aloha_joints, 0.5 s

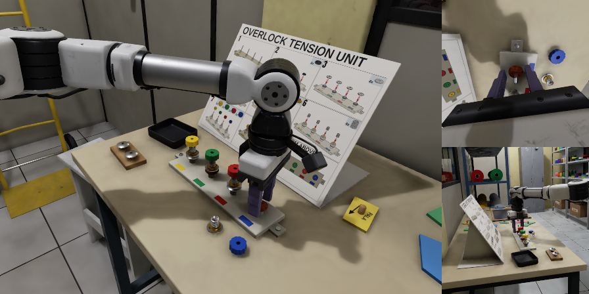R joints -37 82 91 87 98 89 -159, 800 -69 38, 0 0 -100, -95 -32 0, 40. Torso joints 605. Camera 478 -342 417, 54 65 -54, 78 -62 3
[-0.646, 1.434, 1.592, 1.525, 1.704, 1.548, -2.774, 0.36, 0.605]

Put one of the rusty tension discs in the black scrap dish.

[-0.645, 1.435, 1.591, 1.524, 1.702, 1.549, -2.773, 0.22, 0.605]
